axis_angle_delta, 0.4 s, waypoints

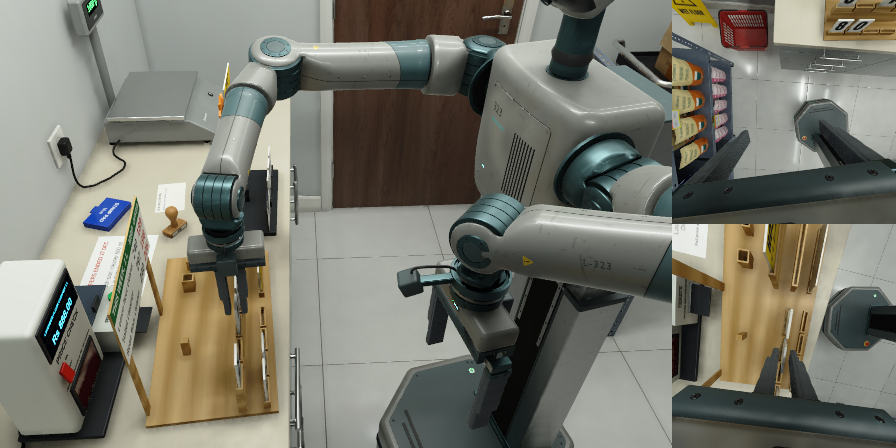R 654 9 132, 0 1 -100, -99 14 0, 19. L 385 354 284, 0 0 -100, 0 -100 0, 128. Base. Camera 674 746 937, -21 -73 -64, -96 27 1

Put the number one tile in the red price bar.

right position: 0.0 0.0 0.0; rotation: -0.80 0.60 0.05 0.1; gripper: 0.0
left rotation: 0.64 -0.76 0.07 0.1
base: 0.0 0.0 0.0
